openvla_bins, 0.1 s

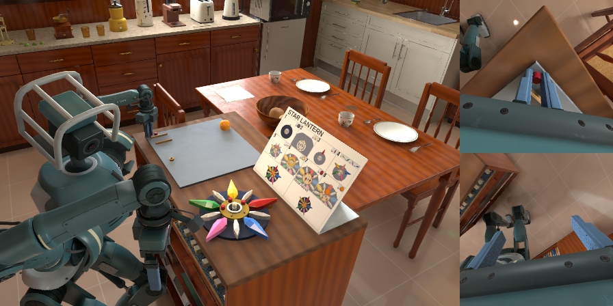R -149 233 788, -3 83 55, -1 55 -84, 110. L -383 -92 1733, -3 84 55, 41 -49 77, 15. Base. Camera 911, 2 -83 -55

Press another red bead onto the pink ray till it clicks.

128 128 128 128 128 128 255 128 124 125 128 128 128 0 128 128 128
